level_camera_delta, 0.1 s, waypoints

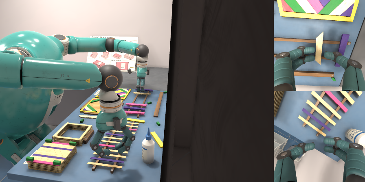R -69 402 555, 1 100 1, 88 -1 48, 20, tips 0 -19 129, 12 18 131, -12 18 131. L 29 443 1212, -1 100 0, 18 0 98, 21, tips 0 20 130, 12 -18 131, -12 -18 130. Base. Camera 1272, 0 34 94, 100 0 0

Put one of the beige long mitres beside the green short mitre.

R499499501500500500501t500500500i500499500m500500500 L501507497500501500500t500501500i500501500m500500500 B500500500
